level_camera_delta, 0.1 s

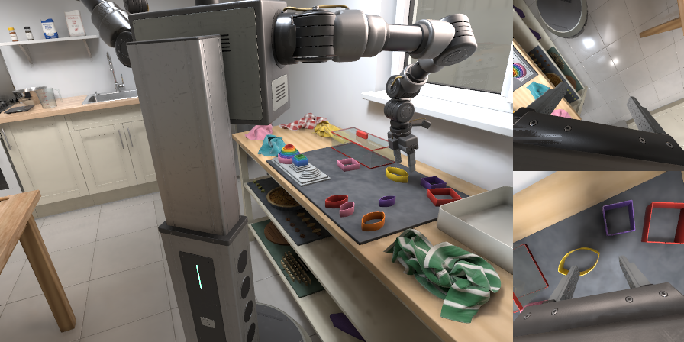R 503 498 1092, 22 98 4, 19 -1 -98, 73. L -455 89 1394, 0 100 0, -92 0 39, 110. Base. Camera 589, -3 40 91, 100 8 0

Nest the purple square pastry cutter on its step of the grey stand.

R549509476501503497500 L500501500
